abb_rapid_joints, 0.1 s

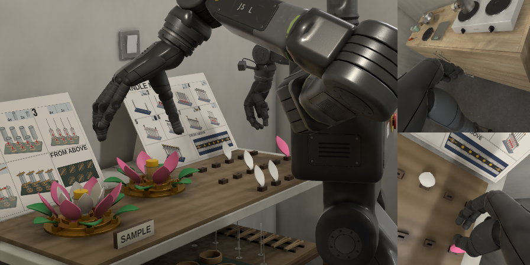R joints 84 89 -80 69 87 -82 11, 336 -660 129, -38 23 -90, 77 -45 -44, 14, tips 15 32 124, 24 61 125, 7 62 125, -10 40 66, -21 39 59. L joints 66 119 -29 137 96 -85 57, 242 422 317, 0 0 -100, -87 -50 0, 96, tips 15 12 123, 21 -106 124, 4 -106 125, -13 -107 122, -28 -104 102. Torso joints 320. Base. Camera -193 1332 504, 34 -92 -19, -94 -34 -3
T_ROB_R: MoveAbsJ [83.8,88.5,-80.2,69.2,87.1,-81.6,11.3], vmax, fine, tool0;
T_ROB_R: g_MoveTo 14.2;
T_ROB_R: Set_thumb [15.2,32.3,124.4];
T_ROB_R: Set_index [23.8,61.3,124.9];
T_ROB_R: Set_middle [6.6,61.7,125.2];
T_ROB_R: Set_ring [-10.2,39.9,65.7];
T_ROB_R: Set_little [-21.2,39.1,59.4];
T_ROB_L: MoveAbsJ [66.2,119.1,-29.1,137.2,96.1,-85.3,56.7], vmax, fine, tool0;
T_ROB_L: g_MoveTo 96.0;
T_ROB_L: Set_thumb [15.1,12.0,123.1];
T_ROB_L: Set_index [21.1,-105.7,124.2];
T_ROB_L: Set_middle [4.0,-106.2,125.3];
T_ROB_L: Set_ring [-12.5,-106.9,121.5];
T_ROB_L: Set_little [-28.1,-104.4,102.2];
Set_torso [319.7];
Set_base [0.0,0.0,0.0];

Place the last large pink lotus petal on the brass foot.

T_ROB_R: MoveAbsJ [82.4,88.4,-80.3,62.0,90.3,-80.4,-4.5], vmax, fine, tool0;
T_ROB_R: Set_thumb [15.2,31.8,124.5];
T_ROB_R: Set_index [23.8,61.4,124.9];
T_ROB_R: Set_middle [6.6,61.0,125.2];
T_ROB_R: Set_ring [-10.2,39.9,65.8];
T_ROB_R: Set_little [-21.6,39.1,59.5];
Set_base [0.0,-0.3,0.0];
